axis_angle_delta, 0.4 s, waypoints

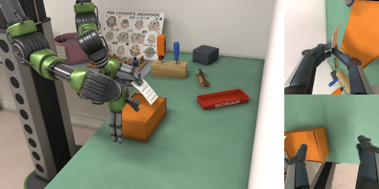R 585 -192 123, 5 25 -97, 8 -97 -25, 126, tips 0 -75 146, 12 74 147, -12 74 147. L 530 -29 197, 77 39 -50, -53 -4 -85, 0, tips 0 6 144, 12 -7 146, -12 -5 146. Base. Camera 1091 -875 696, -47 74 -48, 86 51 -5

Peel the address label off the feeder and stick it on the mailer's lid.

right rotation: -0.99 -0.14 0.03 0.1; thumb: 0.0 0.0 0.0; index: 0.0 0.0 0.0; middle: 0.0 0.0 0.0
left position: -0.3 0.1 -2.1; rotation: -0.17 0.99 0.00 3.0; thumb: 0.0 -1.0 -0.5; index: 0.0 0.9 -0.3; middle: 0.0 0.8 -0.4
base: 0.0 0.0 0.0
